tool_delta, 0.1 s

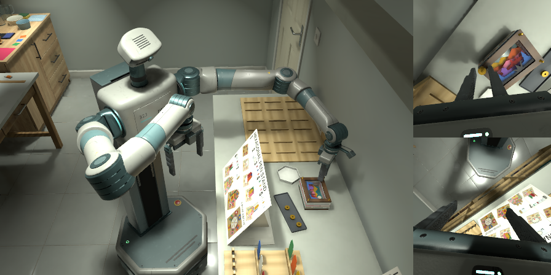R -98 891 861, 0 100 0, 71 0 71, 128. L 501 1148 1007, 0 100 0, -60 0 -80, 31. Base. Camera 1227, -2 67 75, 100 3 0

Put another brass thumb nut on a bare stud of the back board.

R500500500500500500500 L497509482500500485500 B500500500
